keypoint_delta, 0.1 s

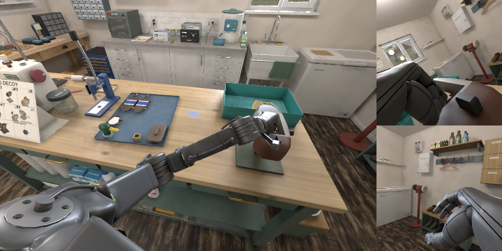R 566 395 119, 29 61 74, 88 -48 6, 34, tips 12 16 104, 20 62 105, 5 62 105, -8 33 55, -18 32 50. L 316 387 404, 54 80 24, -53 55 -65, 0, tips 18 -37 68, 15 -40 105, 5 -37 63, -9 -34 56, -19 -33 50. Base. Head 27 42. Camera 1475, 0 67 74, 100 0 0

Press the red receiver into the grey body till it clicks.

R501501502504498500496502499t500499500i500500500m501500500r500500500l501500499 L504501509495504492496506493t500500500i501507497m500500500r501500501l500500500 B500500500
